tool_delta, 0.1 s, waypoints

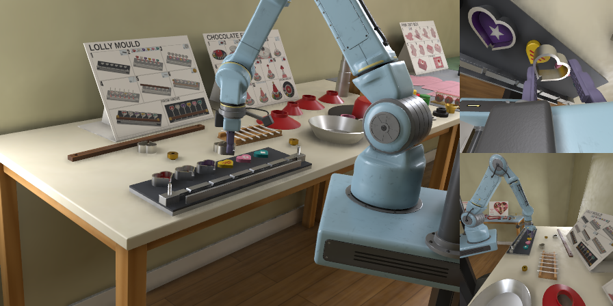R 33 457 1302, 0 100 1, -3 -1 100, 46. Base. Camera 1303, 2 34 94, 100 -7 0

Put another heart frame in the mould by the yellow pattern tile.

R501489506501500497492 B500500500
